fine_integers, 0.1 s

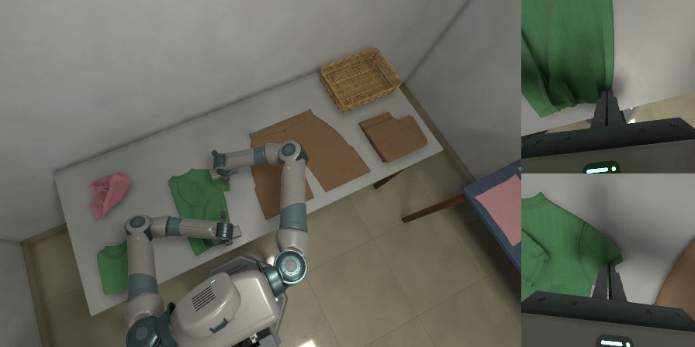R 600 -197 15, 0 0 -100, -7 -100 0, 4. L 315 -90 15, 0 0 -100, -15 -99 0, 1. Base. Camera 97 -115 1519, 29 -17 -94, -43 -90 3
60001,-19693,1469,-31349,1101,-53,434,31471,-9024,1461,31326,-2285,27,139,0,0,0

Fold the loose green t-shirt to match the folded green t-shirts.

60180,-19565,2455,-31343,965,-32,603,31603,-9326,2542,31361,-1931,2,0,-6,1,4
